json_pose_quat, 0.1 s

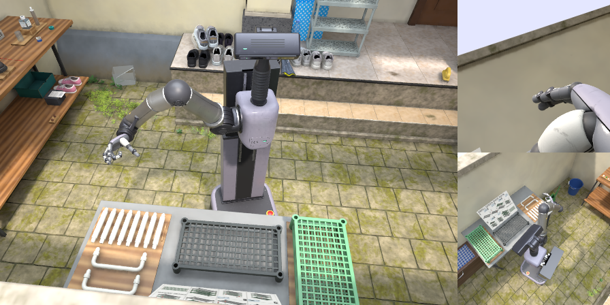R 259 -532 375, 91 39 -10, 41 -87 29, 81, tips 13 -11 103, 20 89 104, 5 89 105, -8 34 56. Base. Camera 1024 -299 1196, -66 12 -74, 16 99 2
{"arm": {"position": [0.259, -0.532, 0.375], "rotation": [0.037, -0.696, -0.257, -0.669], "gripper": 0.081, "thumb": [0.013, -0.011, 0.103], "index": [0.020, 0.089, 0.104], "middle": [0.005, 0.089, 0.105], "ring": [-0.008, 0.034, 0.056]}, "base": [0.000, 0.000, 0.000]}

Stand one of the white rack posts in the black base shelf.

{"arm": {"position": [0.263, -0.532, 0.371], "rotation": [0.033, -0.705, -0.262, -0.659], "thumb": [0.013, -0.008, 0.104], "index": [0.020, 0.085, 0.105], "middle": [0.005, 0.087, 0.105]}}
